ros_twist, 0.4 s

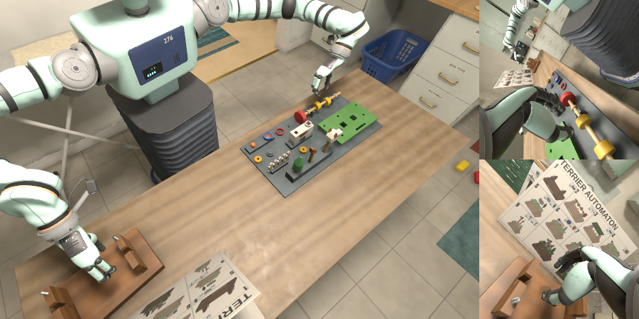R 483 -429 138, 0 0 -100, 99 -16 0, 42, tips 13 12 104, 20 66 105, 5 67 105. L 472 377 109, 21 -2 -98, 12 99 1, 28, tips 13 -19 105, 20 -59 106, 5 -59 105. Base. Camera 767 -285 699, -40 37 -84, 69 73 -1

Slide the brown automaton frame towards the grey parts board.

right_twist: {linear: {x: -0.001, y: 0.002, z: -0.118}, angular: {x: 0.00, y: 0.00, z: 0.00}}
right_gripper: {position: 0.042}
right_thumb: {thumb_x: 0.000, thumb_y: 0.000, thumb_z: 0.000}
right_index: {index_x: 0.000, index_y: 0.000, index_z: 0.000}
right_middle: {middle_x: 0.000, middle_y: 0.000, middle_z: 0.000}
left_twist: {linear: {x: 0.000, y: 0.000, z: 0.000}, angular: {x: 0.00, y: 0.00, z: 0.00}}
left_gripper: {position: 0.028}
left_thumb: {thumb_x: 0.000, thumb_y: 0.000, thumb_z: 0.000}
left_index: {index_x: 0.000, index_y: 0.000, index_z: 0.000}
left_middle: {middle_x: 0.000, middle_y: 0.000, middle_z: 0.000}
cmd_vel: {linear: {x: 0.000, y: 0.000}, angular: {z: 0.000}}
